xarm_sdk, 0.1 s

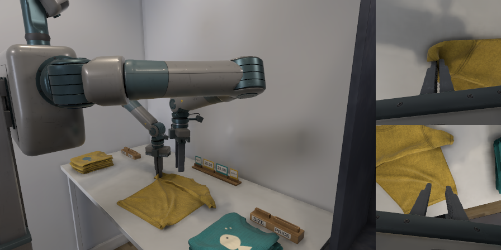R 467 -143 198, -5 1 -100, -44 -90 2, 35. L 580 177 20, 0 0 -100, 50 -87 0, 6. Base. Camera -114 -859 582, 64 73 -22, 75 -66 -2
right.set_servo_cartesian([467.2, -143.1, 198.1, 179.1, 2.7, -25.9])
right.set_gripper_position(232)
left.set_servo_cartesian([580.1, 177.4, 19.9, -179.8, 0.0, 30.1])
left.set_gripper_position(38)
base.move(0.0, 0.0, 0.0)

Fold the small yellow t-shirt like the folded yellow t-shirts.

right.set_servo_cartesian([451.3, -120.9, 214.6, 179.1, 4.3, -15.1])
left.set_servo_cartesian([580.1, 177.4, 20.1, -179.8, 0.0, 30.1])
left.set_gripper_position(46)
base.move(0.0, 0.1, 0.0)
